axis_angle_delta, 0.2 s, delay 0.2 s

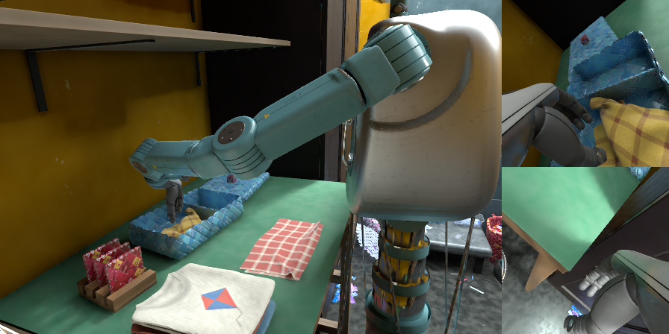R 140 -401 771, -34 0 -94, 94 0 -34, 42, tips 15 18 124, 21 75 126, 4 75 125. L 595 180 859, 0 0 -100, -35 94 0, 41, tips 15 -19 125, 21 -75 125, 4 -75 125. Base. Camera 44 903 1258, 38 -88 -30, -92 -38 -5

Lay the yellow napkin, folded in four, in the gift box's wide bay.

right position: 0.0 0.0 0.0; thumb: 0.0 0.0 0.0; middle: 0.0 0.0 0.0
left position: 0.0 0.0 -3.4; gripper: 4.1; thumb: 0.0 0.0 -0.1; index: 0.0 0.0 0.0
base: 0.0 0.0 0.0
